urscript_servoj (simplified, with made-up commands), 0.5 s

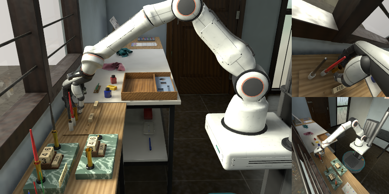R joints 13 36 88 -45 30 49, 761 -209 70, 0 0 -100, 76 -64 0, 31, tips 21 40 176, 34 92 178, 9 93 178, -14 57 94, -30 55 85. Torso joints 478. Base. Camera 458 903 592, -2 -92 -39, -100 2 -1
servoj([0.2348, 0.6290, 1.5436, -0.7894, 0.5322, 0.8478])
rq_move(197)
set_thumb([0.021, 0.040, 0.176])
set_index([0.034, 0.092, 0.178])
set_middle([0.009, 0.093, 0.178])
set_ring([-0.014, 0.057, 0.094])
set_little([-0.030, 0.055, 0.085])
set_torso([0.478])
set_base([0.000, 0.000, 0.0000])

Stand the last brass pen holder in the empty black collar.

servoj([0.2350, 0.6439, 1.5508, -0.8149, 0.5107, 0.8883])
rq_move(226)
set_thumb([0.022, 0.047, 0.176])
set_index([0.034, 0.084, 0.178])
set_middle([0.009, 0.083, 0.178])
set_little([-0.030, 0.056, 0.085])
